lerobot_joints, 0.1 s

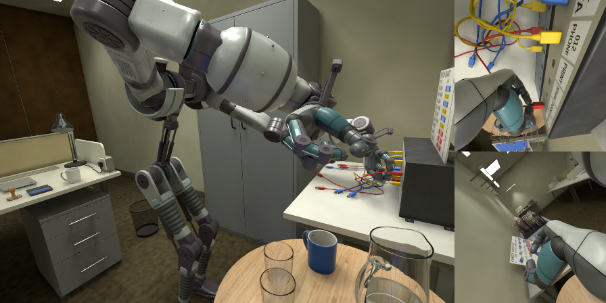R joints 139 53 -139 102 43 -109 -154, 736 -596 1157, 66 -67 -34, -71 -70 0, 7, tips 24 39 133, 26 78 135, 9 54 93. L joints 73 22 -40 63 83 -71 130, 921 34 929, 33 -94 -10, 14 -6 99, 0, tips 24 -45 133, 27 -69 136, 9 -55 92. Torso joints 492. Base. Camera 702 -926 1251, -41 88 -24, 91 40 -7
{"right_j1.pos": 138.9, "right_j2.pos": 53.2, "right_j3.pos": -138.9, "right_j4.pos": 102.0, "right_j5.pos": 43.1, "right_j6.pos": -109.1, "right_j7.pos": -154.0, "right_grip.pos": 6, "right_thumb_x.pos": 24.0, "right_thumb_y.pos": 38.7, "right_thumb_z.pos": 133.2, "right_index_x.pos": 26.2, "right_index_y.pos": 77.9, "right_index_z.pos": 135.4, "right_middle_x.pos": 8.8, "right_middle_y.pos": 54.0, "right_middle_z.pos": 93.0, "left_j1.pos": 72.5, "left_j2.pos": 21.6, "left_j3.pos": -39.9, "left_j4.pos": 62.8, "left_j5.pos": 82.6, "left_j6.pos": -70.6, "left_j7.pos": 129.7, "left_grip.pos": 0, "left_thumb_x.pos": 24.0, "left_thumb_y.pos": -45.1, "left_thumb_z.pos": 133.4, "left_index_x.pos": 27.4, "left_index_y.pos": -69.2, "left_index_z.pos": 135.7, "left_middle_x.pos": 8.8, "left_middle_y.pos": -54.7, "left_middle_z.pos": 92.5, "t1.pos": 492.4, "forward.pos": 0.0, "left.pos": 0.0, "turn_left.pos": 0.0}

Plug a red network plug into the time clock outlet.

{"right_j1.pos": 138.8, "right_j2.pos": 53.1, "right_j3.pos": -138.8, "right_j4.pos": 101.9, "right_j5.pos": 43.1, "right_j6.pos": -109.0, "right_j7.pos": -154.1, "right_grip.pos": 6, "right_thumb_x.pos": 24.1, "right_thumb_y.pos": 38.8, "right_thumb_z.pos": 133.2, "right_index_x.pos": 26.1, "right_index_y.pos": 77.7, "right_index_z.pos": 135.4, "right_middle_x.pos": 8.8, "right_middle_y.pos": 54.1, "right_middle_z.pos": 92.4, "left_j1.pos": 72.5, "left_j2.pos": 21.5, "left_j3.pos": -39.9, "left_j4.pos": 62.7, "left_j5.pos": 82.6, "left_j6.pos": -70.6, "left_j7.pos": 129.7, "left_grip.pos": 0, "left_thumb_x.pos": 25.4, "left_thumb_y.pos": -56.7, "left_thumb_z.pos": 127.5, "left_index_x.pos": 29.8, "left_index_y.pos": -56.6, "left_index_z.pos": 129.4, "left_middle_x.pos": 8.8, "left_middle_y.pos": -53.6, "left_middle_z.pos": 88.5, "t1.pos": 492.4, "forward.pos": 0.0, "left.pos": -0.1, "turn_left.pos": 0.0}
